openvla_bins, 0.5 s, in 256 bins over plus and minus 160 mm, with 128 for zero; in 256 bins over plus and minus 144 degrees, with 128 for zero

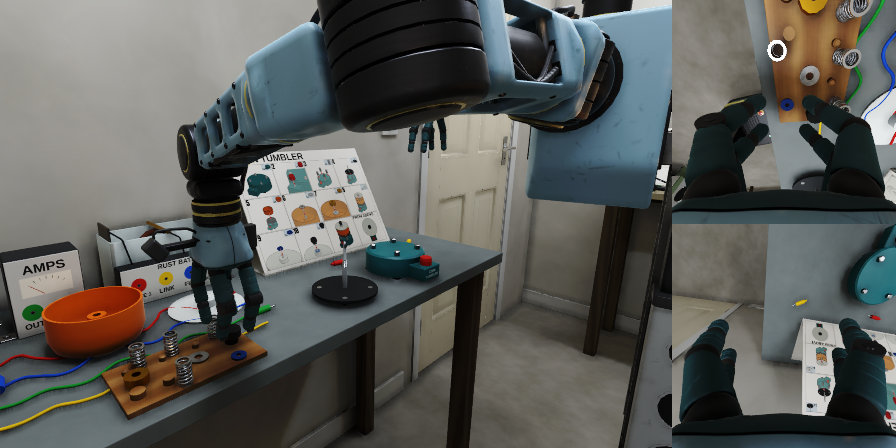R 255 -214 1093, 1 97 23, -61 19 -77, 112, tips 19 -66 131, 19 66 131, -19 66 131, -19 -66 131. L -147 126 532, 2 97 24, -62 -18 76, 37, tips 19 27 131, 19 -26 131, -19 -26 131, -19 26 131. Base. Camera 321, -1 -97 -23

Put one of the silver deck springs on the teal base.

128 128 128 128 128 128 255 128 128 128 128 128 128 128 128 128 128 128 128 114 142 117 128 124 127 83 128 128 128 128 128 128 128 128 128 128 128 128 128 128 128
